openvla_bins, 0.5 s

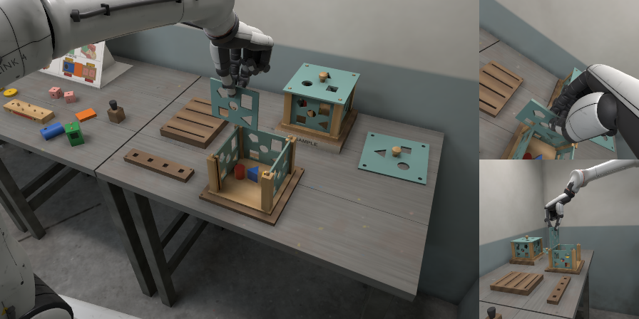R -12 -168 867, 1 71 70, 47 -62 62, 0, tips 22 57 176, 32 77 178, 10 77 178, -14 57 88, -28 51 84. Base. Camera 711, -3 -74 -67

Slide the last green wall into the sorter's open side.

135 192 65 131 127 129 0 128 128 128 128 128 128 128 128 128 128 128 128 128 128 128 128 128 128
